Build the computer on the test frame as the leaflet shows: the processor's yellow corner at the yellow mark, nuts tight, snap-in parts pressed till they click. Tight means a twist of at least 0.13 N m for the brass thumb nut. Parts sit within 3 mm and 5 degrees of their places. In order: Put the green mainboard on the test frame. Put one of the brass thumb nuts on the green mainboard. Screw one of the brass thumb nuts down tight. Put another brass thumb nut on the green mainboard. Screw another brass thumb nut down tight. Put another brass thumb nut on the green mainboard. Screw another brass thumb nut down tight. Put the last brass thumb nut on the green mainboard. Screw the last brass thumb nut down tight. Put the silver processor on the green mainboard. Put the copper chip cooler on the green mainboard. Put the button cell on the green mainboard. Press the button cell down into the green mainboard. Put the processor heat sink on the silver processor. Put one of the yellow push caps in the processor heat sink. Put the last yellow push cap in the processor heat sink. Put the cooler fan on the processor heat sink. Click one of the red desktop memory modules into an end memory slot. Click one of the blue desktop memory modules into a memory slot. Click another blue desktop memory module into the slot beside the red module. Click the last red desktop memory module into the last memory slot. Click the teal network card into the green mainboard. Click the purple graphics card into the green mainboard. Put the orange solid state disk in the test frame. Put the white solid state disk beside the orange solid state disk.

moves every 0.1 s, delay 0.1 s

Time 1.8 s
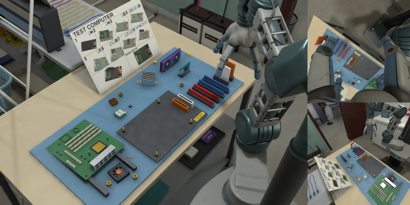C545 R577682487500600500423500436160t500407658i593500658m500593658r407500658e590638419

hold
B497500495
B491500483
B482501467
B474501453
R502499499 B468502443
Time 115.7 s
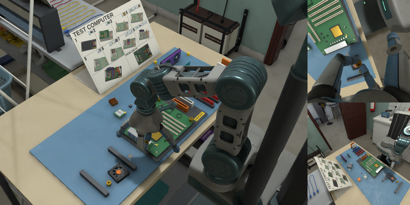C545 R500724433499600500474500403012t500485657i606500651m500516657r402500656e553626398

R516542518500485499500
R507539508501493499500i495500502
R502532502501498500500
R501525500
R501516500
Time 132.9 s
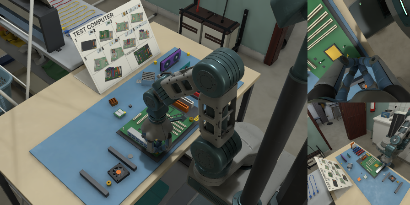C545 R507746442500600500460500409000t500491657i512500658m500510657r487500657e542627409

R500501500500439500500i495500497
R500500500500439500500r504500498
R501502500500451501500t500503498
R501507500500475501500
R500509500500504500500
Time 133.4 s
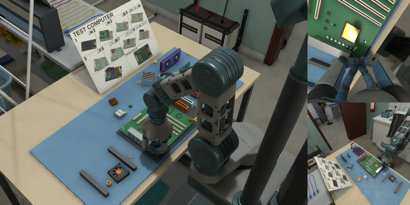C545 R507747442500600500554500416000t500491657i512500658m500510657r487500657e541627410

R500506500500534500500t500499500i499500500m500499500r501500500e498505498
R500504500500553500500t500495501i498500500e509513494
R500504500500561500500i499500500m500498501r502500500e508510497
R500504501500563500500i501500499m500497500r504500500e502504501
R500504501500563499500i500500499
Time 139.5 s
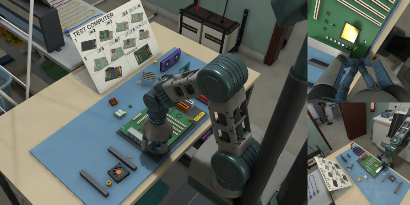C545 R507748442500600500554500416000t500492653i510500655m500507654r490500654e544631408

R500506500500534500500t500503499i490500494m500491494r509500494
R499504500500553500500t500497501i498500499m500499500r501500499
R499505501500561500500t500505497i485500491m500487492r513500492
R500505500500562500500t500516490i470500478m500473480r529500479
R500505500500562500500t500522484i461500468m500464470r538500469
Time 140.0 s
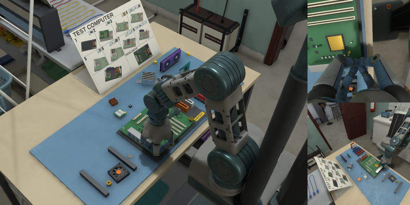C545 R507749442500600500482500402000t500491653i512500655m500508653r488500654e543630409

R500504501500562499500t500521486i462500470m500465472r536500471
R500504501500562499500i462500469m500465471r537500470
R500504501500562500500t500521486r537500471
R501504501500562500500i461500469m500464472
R501504501500562500500m500464471r538500470e497502503
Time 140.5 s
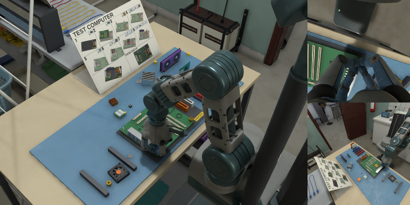C545 R507749442499600500404500473000t500492653i510500655m500507653r490500655e541629409

R501504501499562499500t500522485i461500468e498503503
R501505501499562499500i460500467m500464470r538500469
R501505500500562499500
R502505500500562500500m500463470r539500469
R502505500499562500500
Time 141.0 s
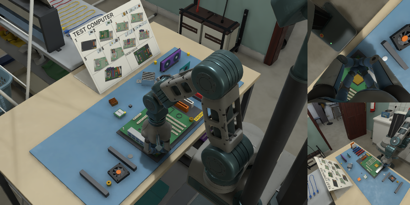C545 R507749442500600501434499575000t500492653i510500656m500506654r490500655e541629409

R501505500499562500500
R501505499499562499500r539500468e501504501
R501506499499562499500
R501506499499561500500
R501506499499561500500
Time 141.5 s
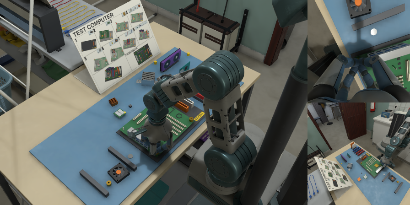C545 R507749443500600500539500592000t500492654i510500656m500506654r490500656e541630409

R501506498500562500500
R500506498500562500500t500521486i462500469m500465472r537500470
R500506499499562500500t500515490i469500477m500472479r530500478
R500506499499562500500t500510494i477500485m500479487r522500486
R499506499500561500500t500504497i485500491m500488493r513500492
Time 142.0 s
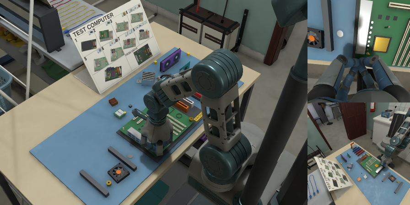C545 R507749443500600500600500505000t500492654i511500656m500506654r489500656e541629410

R499506499500550500500t500499501i494500497m500497499r504500498
R499506499500527500500t500497501i498500498m500500501r501500499
Rt500506497i483500490m500486492r516500491
Rt500518488i467500476m500472479r532500477
R499506499500501501500t500524483i459500466m500464470r540500467
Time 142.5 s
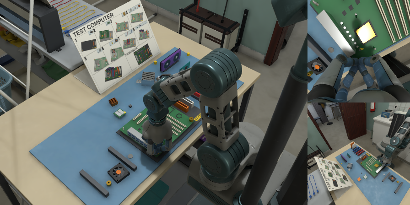C545 R507749442501600500587499450000t500490655i512500657m500507654r488500656e540629410

hold
R500505499i460500467
R500502499
R500496499t500523484r539500468
R500492499500489500500
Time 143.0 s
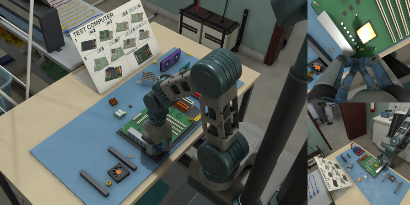C545 R507749442500600500587500450000t500492654i510500656m500506654r489500656e540629410

R500494500500465500500t500522485i460500467m500465471r538500469e505501496
R500498501500447500500m500464471r539500468e502502499
R500500500500441500500t500523484i459500466m500464470
R500500500500440500500
R500501500500440500500r540500467
